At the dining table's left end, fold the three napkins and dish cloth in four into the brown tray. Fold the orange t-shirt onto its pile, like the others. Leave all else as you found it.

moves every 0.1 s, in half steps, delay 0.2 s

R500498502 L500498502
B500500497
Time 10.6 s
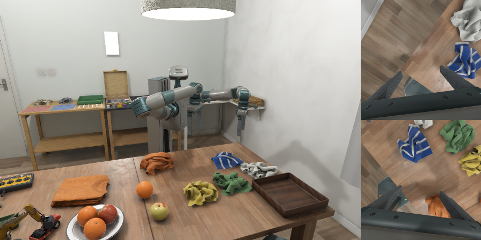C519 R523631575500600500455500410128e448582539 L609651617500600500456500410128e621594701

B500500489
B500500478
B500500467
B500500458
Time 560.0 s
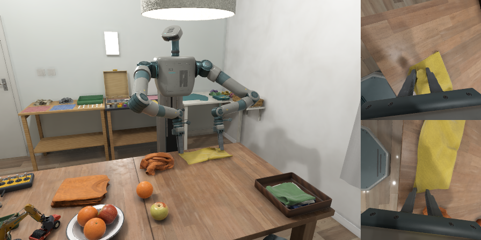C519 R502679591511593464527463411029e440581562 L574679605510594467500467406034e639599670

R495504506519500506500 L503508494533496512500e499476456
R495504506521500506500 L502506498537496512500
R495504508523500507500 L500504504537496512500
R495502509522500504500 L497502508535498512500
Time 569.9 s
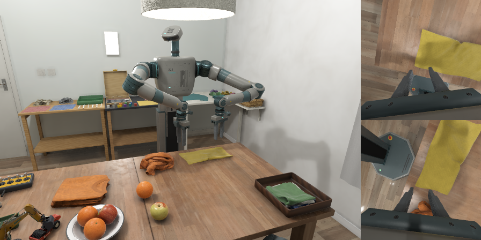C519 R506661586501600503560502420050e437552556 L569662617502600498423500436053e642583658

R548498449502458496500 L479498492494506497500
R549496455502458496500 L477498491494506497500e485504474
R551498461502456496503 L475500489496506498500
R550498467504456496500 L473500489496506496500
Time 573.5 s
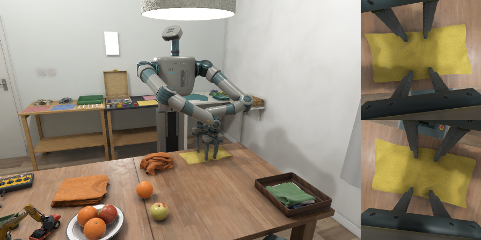C519 R551682577496599511593500536053e479572569 L540681604504599489407500464053e617600634

L500504502
hold
hold
hold
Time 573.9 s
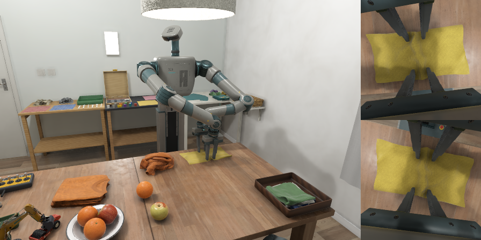C519 R551682577496599511593500536040e479572569 L540681604504599488407499464039e617600634

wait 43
R496500502500500500490 L500504502500500500490
R496500502500500500490 L500504502500500500490
R496500500500500500494 L500504502500500500497
hold
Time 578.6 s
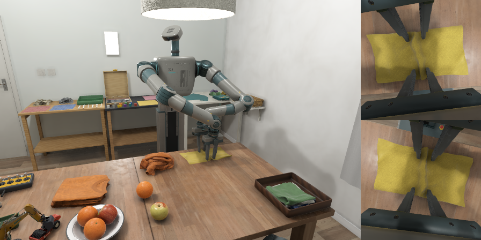C519 R551682577496599511593500536030e479572569 L540681604504599488407499464029e617600634

hold
hold
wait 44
R498502502500500500490 L498504502500500500490
R498502502500500500490 L498504502500500500490
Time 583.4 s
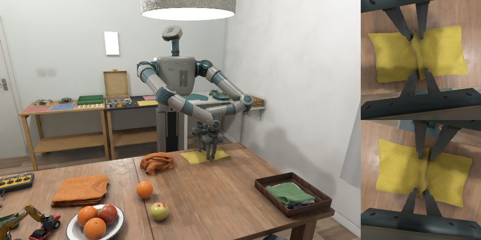C519 R551682577496599511593500536026e479572569 L540681604504599488407499464026e617600634

R498502502500500500496 L498504502500500500494
hold
R498502502500500500497 L500504502
hold
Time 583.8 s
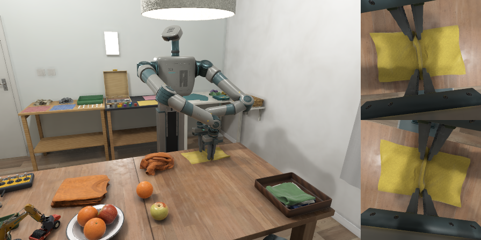C519 R551682577496599511593500536013e479572569 L540681604504599488407499464013e617600634

R496502502500500500494 L500504502500498498493
R496500502502500502494 L500504502500498498493
hold
R498500502500500500500
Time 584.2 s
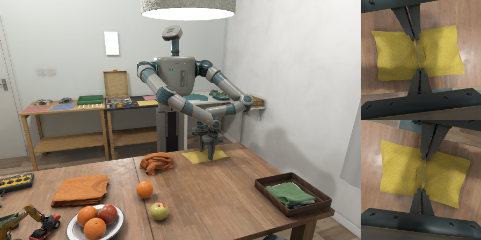C519 R551682577496599511593500536003e479573569 L540681604504599488407500464003e617600634

hold
hold
hold
hold
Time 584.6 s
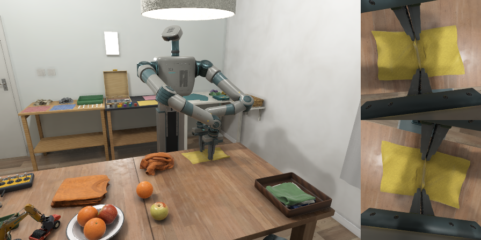C519 R551682577496599511593500536003e479573569 L540681604504599488407500464003e617600634

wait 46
R498496500 L500498504
R498490500e504490498 L502492504502500500500
R498482500 L502486504
R498474502502500500500 L500478502
R498468502 L498472502
R498466500 L498468502
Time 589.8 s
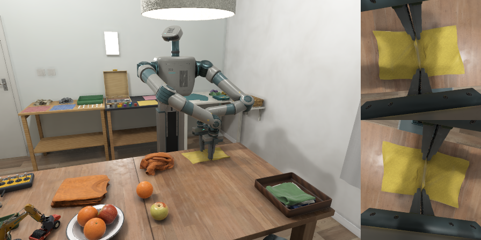C519 R551679577496599511593500536003e479570568 L540679604504599489407500464003e618599634

R498462500 L498462502
R498456500 L498456500e504472484
R500446498 L498448498
R498438496 L498440498
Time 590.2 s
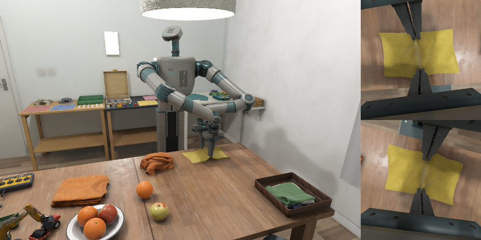C519 R551673576496599512593500536003e478566567 L540673604504599489407500464003e619596633

R498434496 L498434498
R499430494e499454492 L500430496
R499430494 L499432494
R501432492 L499432494502502498500
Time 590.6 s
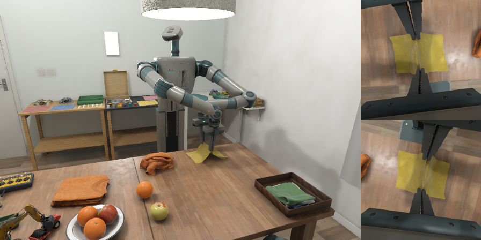C519 R551662576496599512593500536003e476559565 L540663603504599489407500464003e620590630

R499436492500506500500 L501436494502508498500
R497438490500514500500 L503438492500514498500
R494440485500520500500 L505442492500518500500
R492440485500520500500 L507442491500520500500
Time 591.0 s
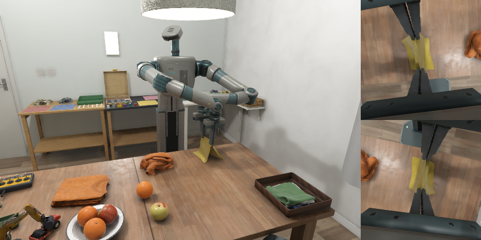C519 R551651574496599512594500533003e475551563 L541651602504599489405500467003e620583627

R490442483500520502500e485464492 L511442491500520500500
R490444483500520500500e485464494 L513444491500522500500
R488448485500522500500e483464494 L513448491500520500500
R487452487500522500500 L513452489502522500500
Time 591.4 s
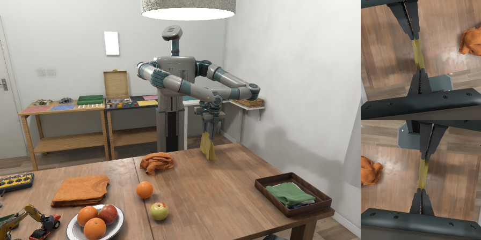C519 R550641571497599512598500521003e472545562 L543641600503599488402500479003e623576626

R485456490500526500500 L513458489502526500500e518456504
R483460492500532500500 L515460488500532500500
R481464494500536500500 L517464490500536500500
R482466496500538500500 L519466488500538500500
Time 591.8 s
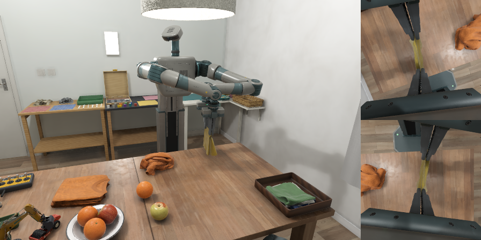C519 R547632568500599512600500502003e467539560 L546633597500599488400500498003e627568627

R481468494500538500500 L519468488500538500500
R481470494500538500500 L522470486500536500500
R479472494500536500500e476478495 L522472486500536500500
R479472494500536500500e476474497 L522472486500538500500
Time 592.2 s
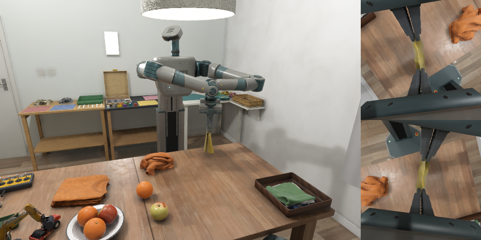C519 R545628567502599512598500482003e462534559 L550628595497599489402500518003e631562630

R481472494500538500500 L520472486500538500500
R480472496500538500500 L520474486500538500500
R482474496502538500500 L518472484498538498500
R484474496502538500500 L516474484498538498500
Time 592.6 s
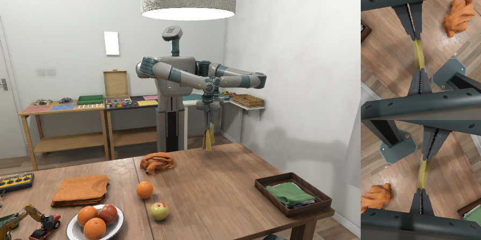C519 R542623566505599511592500460003e457529559 L554623592495599490408499540003e635558633

R486474496500538500500 L514474481500538500500
R486472498500538502500e486472502 L514474481500536500500
R488472501500536502500 L512474481500536500500
R488472503500538500500 L512472481500538500500
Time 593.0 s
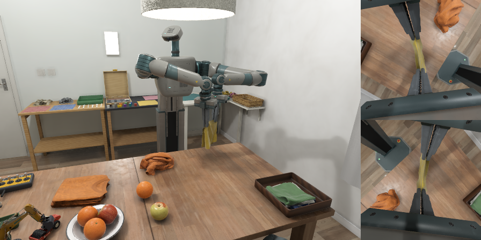C519 R539618565507599510578501438003e453525559 L557619588492599491422500562003e636555635

R487474505500538500500 L512472479500538500500
R485474504500538500500 L513474477500538500500e502480500
R487476507500536500500 L511474477500538500500
R487474509500536500500 L511476477500538498500
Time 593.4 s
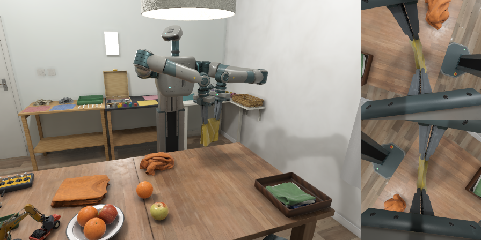C519 R537614565509599508562501421003e450520560 L560614584490599493438499579003e637552636

R487476511500538500500 L511474475498538498500
R487476513500538500500e491468509 L511476475498538500500
R488476513500538500500 L509476475500536500500
R490476513500536500500 L509478477500534500500
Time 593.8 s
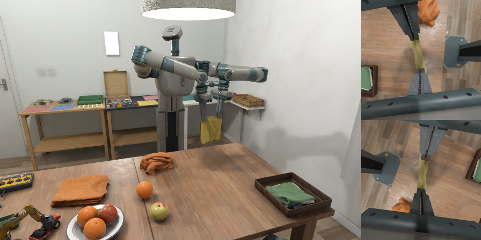C519 R536610567511599505542500409003e448515561 L562610580489599495458500591003e637549635

R493482509500524500500 L506482485500524500500
R495492506500512500500 L501490492
hold
hold
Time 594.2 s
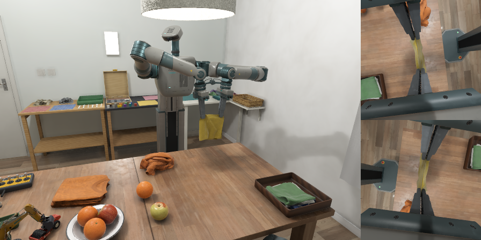C519 R535607568511599504529500404003e447510562 L563608577488599497471499596003e636548633

hold
hold
hold
hold
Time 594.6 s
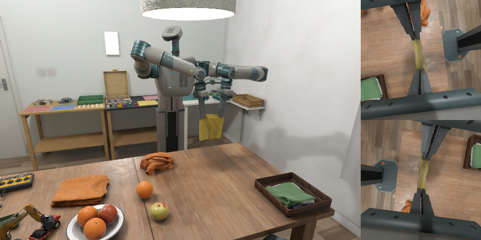C519 R535607568511599504529500404003e447510562 L563608577488599497471499596003e636548633

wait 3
R513490510500506500500 L515492506500506500500
R530484519500510500500 L533484510500510500500
R543480527500512500500 L549478514498512500500
R549480530500512500500 L553478516498514498500
R549478528500514500500e551486516 L553478516500514498500
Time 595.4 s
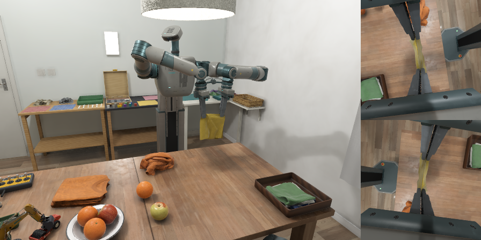C519 R539606570511599504525501403003e452509563 L568606578488599497475500597003e638547637

R547478525498514500500 L549478514500514498500
R545478525498514500500 L547478511500512500500
R545478525500512498500 L547478513500512500500e517488532
R545478527500512498500 L549478514500514500500
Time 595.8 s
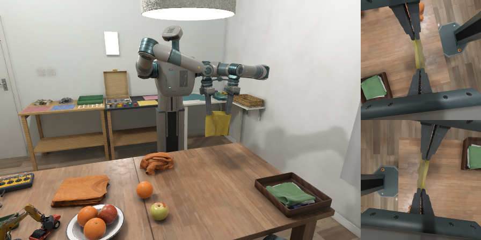C519 R547603574511599502518500402003e461506566 L576603580488599498483500598003e642545643

R545480527500514498500 L549478514500514498500
R545480527500514500500 L549478514500514498500
R543480527500512500500 L547478513500512498500
R528484517500508500500 L531484510
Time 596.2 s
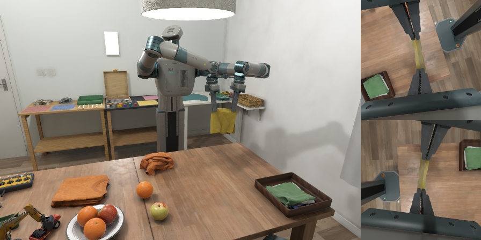C519 R556599579512599501510500400003e468504569 L585599582488599499491500600003e646543649

hold
R500496502 L502496502
hold
hold
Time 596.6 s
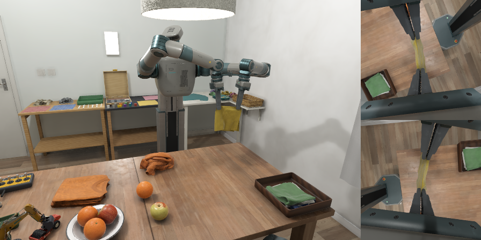C519 R561597581512599501505500400003e472504571 L591597583488599499495500600003e647543652

L498498502
hold
hold
R496500502 L498500502
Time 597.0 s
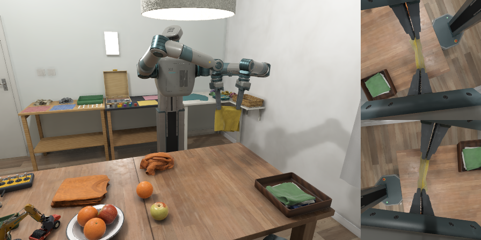C519 R561597581512599501505500400003e472504571 L591597583488599499495500600003e647543652

R496508502e504508502 L496508502e500510498
R496522502e504522502 L498522502e500524498
R498538502e504540502 L498538502e500538498
R498552502e504556498 L498552500e500552498
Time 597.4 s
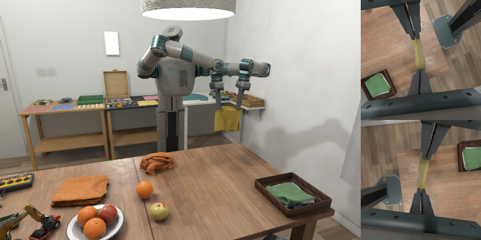C519 R561598581512599501505500400003e472505571 L590598583488599499495500600003e647544652

R498558502e504560496 L498558500e500558498
R496552502e502556496 L498552500e500554498
R496546502e502552498 L496546502e500548498
R496544502e500552498 L496544504e500548498
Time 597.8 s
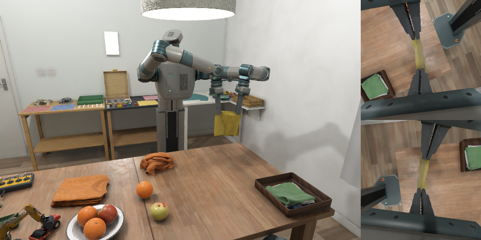C519 R561608581512599501505500400003e473514571 L591608583488599499495500600003e647553652

R496544502e502552498 L498544504e500548498
R498542502e502550500 L498540502e500548498
R498544502e502552500 L498544500e498550498
R498546502e502554500 L498546502e498552498
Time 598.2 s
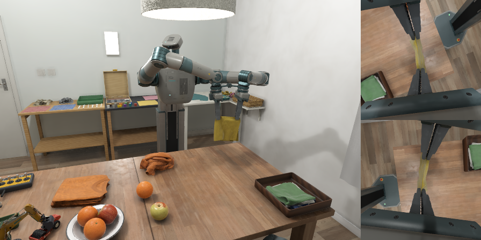C519 R561616581512599501505500400003e473522571 L591616583488599499495500600003e647561652

R498546502e500556498 L498548502e498552498
R498538502e500550500 L498540502e498548498
R496526502e500540500 L498526502e498536498
hold
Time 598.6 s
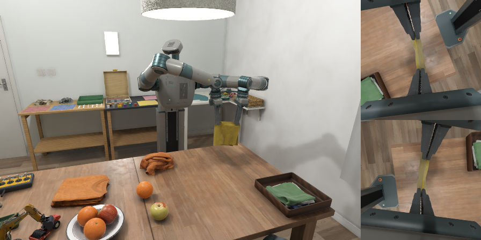C519 R561625581512599501505500400003e473530571 L591626583488599499495500600003e647570652

R496502502
hold
hold
hold
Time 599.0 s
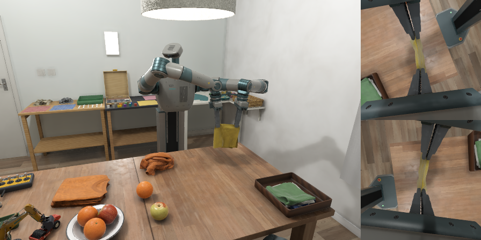C519 R561627581512599501505500400003e472532572 L591627583488599499495500600003e647572652

hold
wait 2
B502500501
B507499503
B515498506
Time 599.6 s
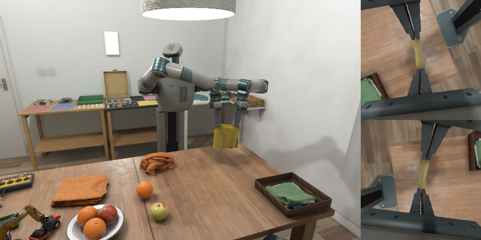C519 R561627581512599501505500400003e473533571 L591627583489599499495500600003e647572652

B523497510
B530496513
B536495515
B541494517
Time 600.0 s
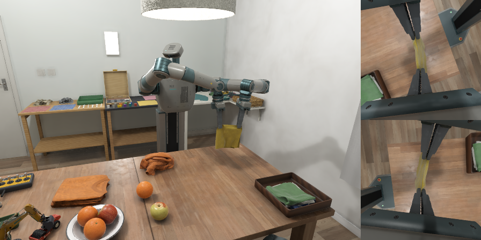C519 R567627572512599501509500400003e478533561 L597627575488599499491500600003e649572647

L498496502 B545494520
B549494521
B552494522
B553494523
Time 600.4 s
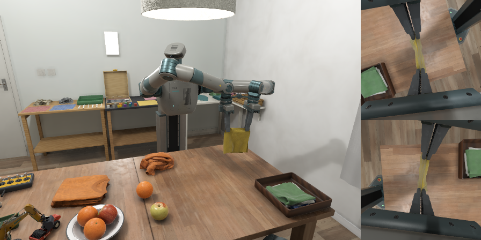C519 R576627559512599502514500401003e489533542 L606627564489599498486500599003e656572637

B553493523
B553493523
B551494522
B548494521
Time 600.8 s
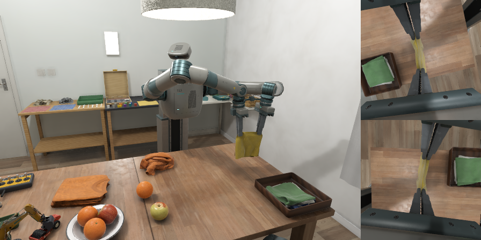C519 R592627541512599503522500402003e505533519 L621627547489599497478500598003e664572626

B544494519
B540495517
B534496514
B527496512
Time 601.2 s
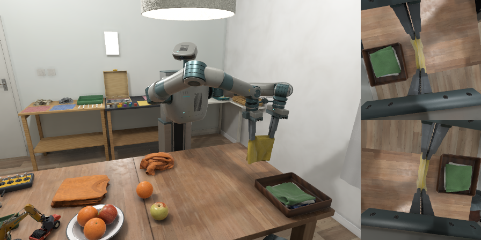C519 R603627529511599504527500404003e519533501 L632627537489599497473500596003e672572617

B521497509
B514498506
hold
hold
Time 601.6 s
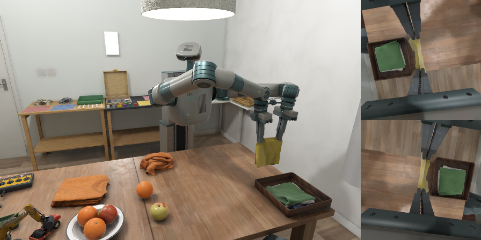C519 R610627523511599504529500404003e526532492 L638627532489599497471500596003e676572613

hold
hold
hold
hold
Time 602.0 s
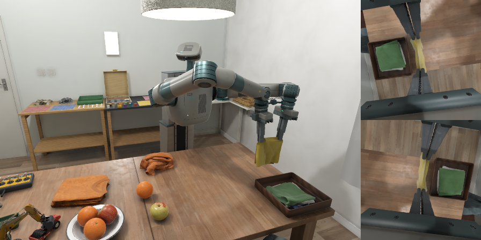C519 R609627524511599504530500404003e526532492 L638627532489599496471500596003e675572613

hold
hold
hold
hold
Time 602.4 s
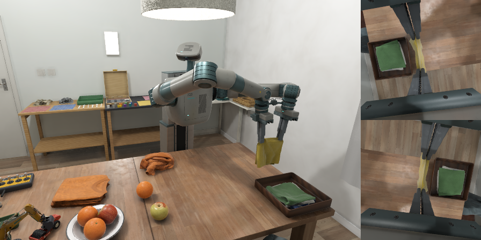C519 R610627523511599504529500404003e526533492 L638627532489599497471500596003e675572612

hold
hold
hold
hold
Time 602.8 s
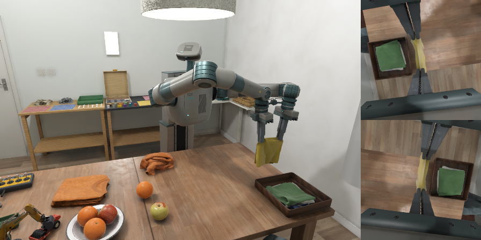C519 R610627523511599504529500404003e526533492 L638627532489599497471500596003e675572612

hold
hold
hold
R492514499 L492514499
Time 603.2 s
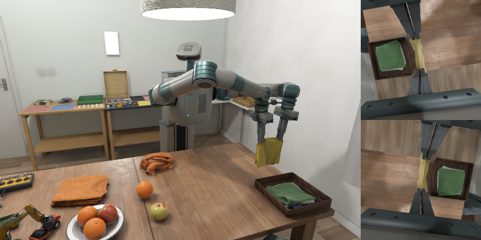C519 R610627523511599504529500404003e526533492 L638627532489599497471500596003e675572612

R486530496 L486530496
R484540496 L485540494
R489540495 L487540494
R492536495 L492534495500500502500
